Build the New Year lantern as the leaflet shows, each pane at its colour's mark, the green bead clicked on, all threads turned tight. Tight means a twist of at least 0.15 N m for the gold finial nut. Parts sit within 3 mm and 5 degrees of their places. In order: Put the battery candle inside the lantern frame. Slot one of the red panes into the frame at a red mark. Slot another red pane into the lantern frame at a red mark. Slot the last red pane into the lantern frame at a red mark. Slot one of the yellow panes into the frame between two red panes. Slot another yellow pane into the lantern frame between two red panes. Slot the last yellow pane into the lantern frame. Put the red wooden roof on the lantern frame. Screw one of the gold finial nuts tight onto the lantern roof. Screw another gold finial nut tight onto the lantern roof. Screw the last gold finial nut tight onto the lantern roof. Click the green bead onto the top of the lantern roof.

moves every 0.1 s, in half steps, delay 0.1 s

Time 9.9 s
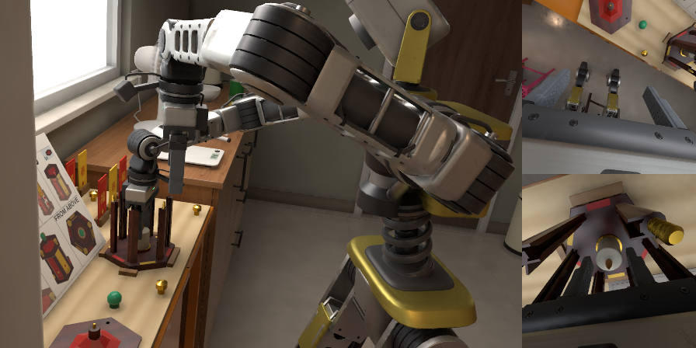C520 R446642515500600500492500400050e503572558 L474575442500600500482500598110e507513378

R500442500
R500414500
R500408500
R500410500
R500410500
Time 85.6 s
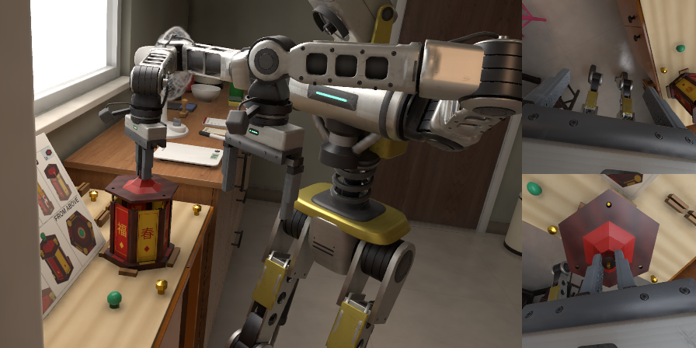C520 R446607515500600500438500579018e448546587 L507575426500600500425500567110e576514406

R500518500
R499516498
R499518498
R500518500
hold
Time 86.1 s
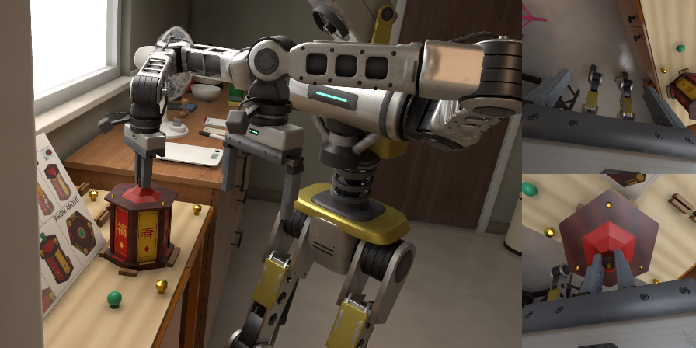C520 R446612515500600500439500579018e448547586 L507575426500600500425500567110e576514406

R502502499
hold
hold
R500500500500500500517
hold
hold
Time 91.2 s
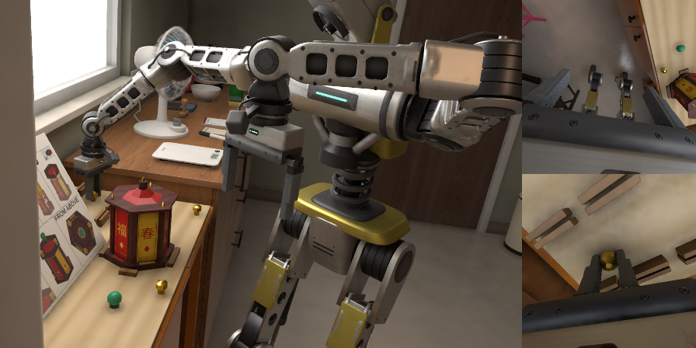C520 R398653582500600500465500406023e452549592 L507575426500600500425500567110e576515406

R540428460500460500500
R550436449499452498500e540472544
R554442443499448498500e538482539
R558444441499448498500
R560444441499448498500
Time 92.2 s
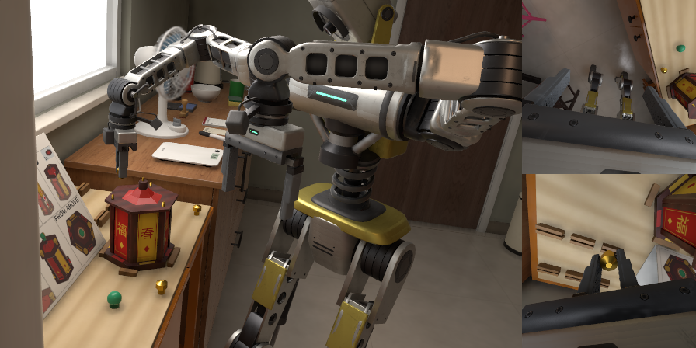C520 R427620552499600500554500416023e467538606 L507575426500600500425500567110e576514406

R559450439499448498500e495508498
R561452438499448498500e488514492
R563454437500448500500
R560464441500452500500
R538494461499468498500
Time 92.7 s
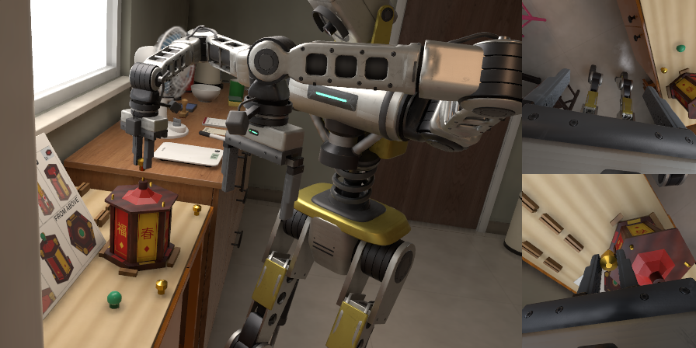C520 R444606535499600500588501453023e463540603 L507575426500600500425500567110e576515406

R515522483499486498500
R503522497
R500508500
hold
hold
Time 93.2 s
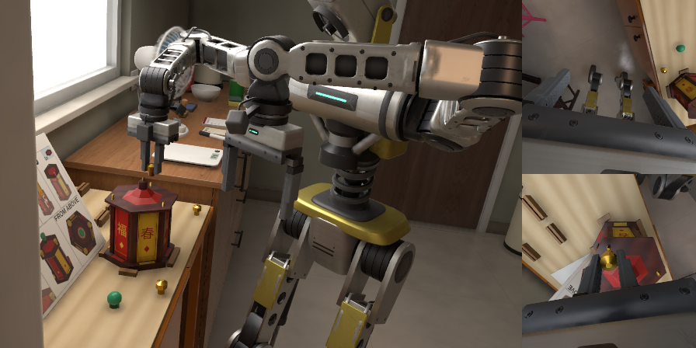C520 R447609532500600500593500462023e461541601 L507575426500600500425500567110e576515406

R499510503
R499520503
R500522500
R500520500
R500518500
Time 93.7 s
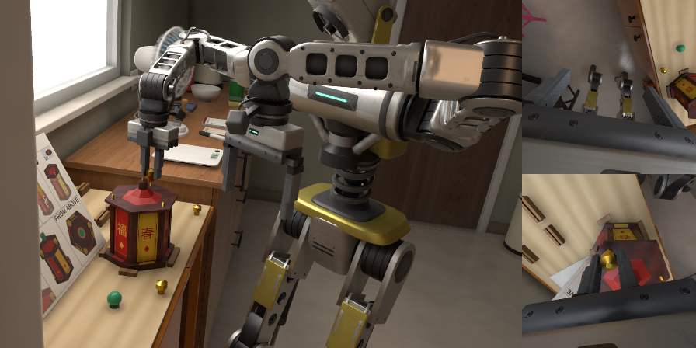C520 R447613532500600500593500462023e460541601 L507575426500600500425500567110e576515406

R500516500
R500510500
hold
hold
hold
R498502501500550500500
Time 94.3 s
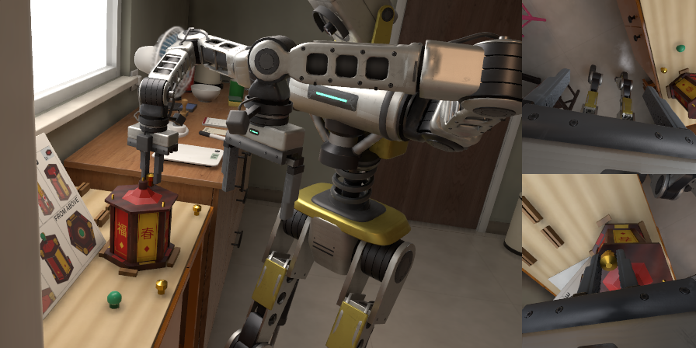C520 R447615532500600500593500462023e460541601 L507575426500600500425500567110e576515406

R498502501500600500500
R498502501500616500500
R498502501500618500500
R498502501500618500500
R498502501500618500500
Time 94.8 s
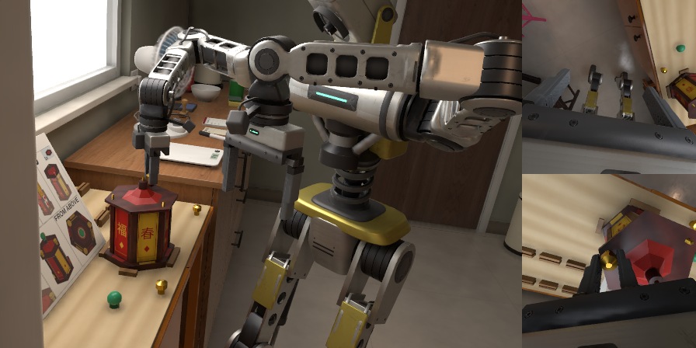C520 R447615532500600500526500403023e459541600 L507575426500600500425500567110e576515406

R498502501500618500500e500506500
R499502503500618500500
R499502503500618500500
R500502500500618500500
R500502500500618500500
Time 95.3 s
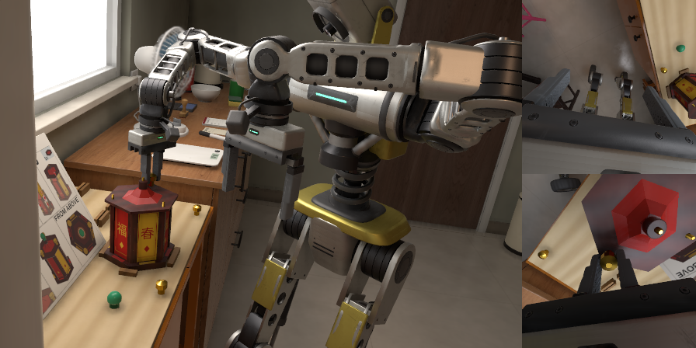C520 R447615532500600500425500434023e460541601 L507575426500600500425500567110e576515406

R500502500500618500500
R500502500500618500500
R500502500500618500500e501508502 Le499500498
R500502500500618500500
R500502500500618500500
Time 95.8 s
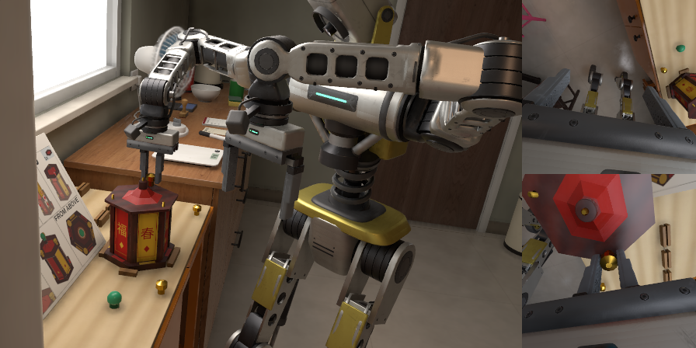C520 R447615532500600500408500538023e460542601 L507575426500600500425500567110e576515405

R500502500500618500500
R500502500500618500500
R500502500500618500500
R500502500500616500500
R500502500500616500500
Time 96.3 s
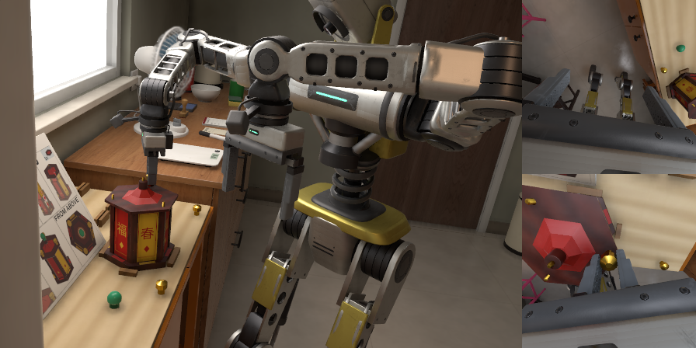C520 R447615532500600500494500600023e460542601 L507575426500600500425500567110e576515405

R500502500500618500500
R500502500500618500500e498506501
R500502500500616500500
R500502500500616500500
R500502500500610500500
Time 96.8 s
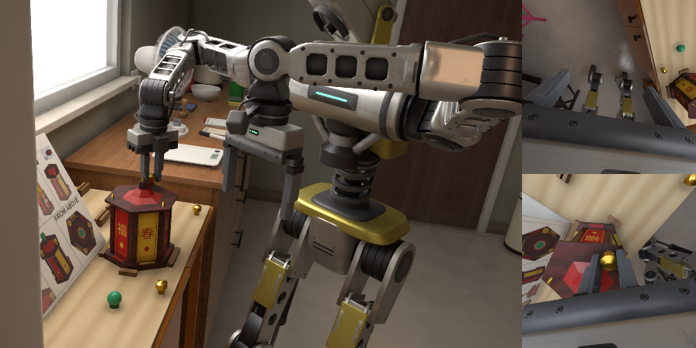C520 R447615532500600500587500550023e460542601 L507575426500600500425500567110e576515405

R500502500500568500500
R500502500500524500500
hold
hold
R500502500500498500510
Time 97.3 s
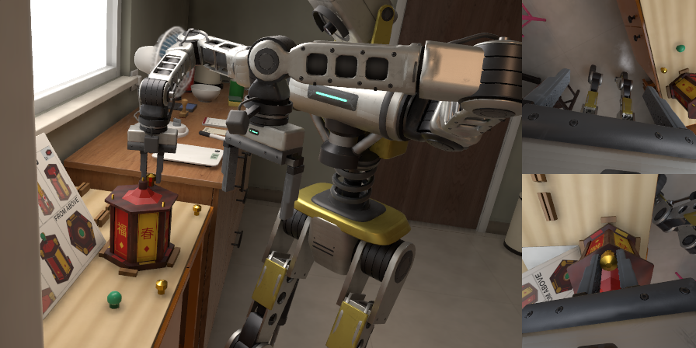C520 R447615532500600500600500510023e460542601 L507575426500600500425500567110e576515405

hold
hold
hold
R500500500500492500500
R500500500500452500500
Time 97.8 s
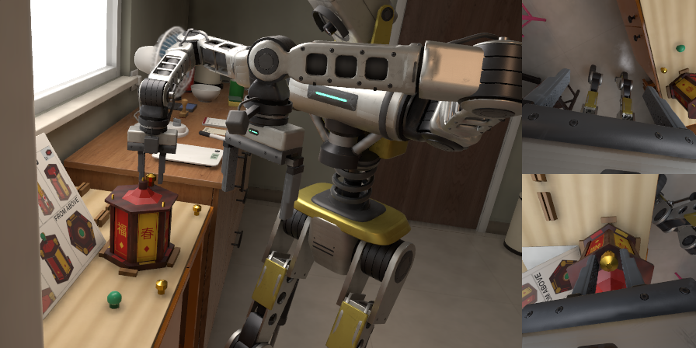C520 R447615532500600500599500511033e459542601 L507575426500600500425500567110e576515405

R500500500500410500500
R500500500500392500500
R500498500500388500500e499504503
R500500500500388500500
R500500500500388500500
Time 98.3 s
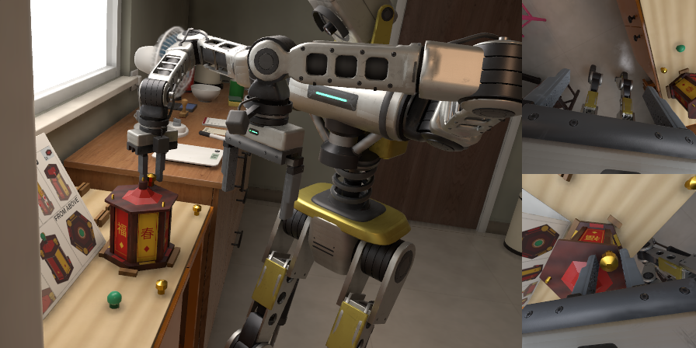C520 R447615532500600500555500584033e459542601 L507575426500600500425500567110e576515405

R500500500500386500500
R500500500500386500500
R500500500500388500500
R500500500500388500500
R500500500499388498500e501504502
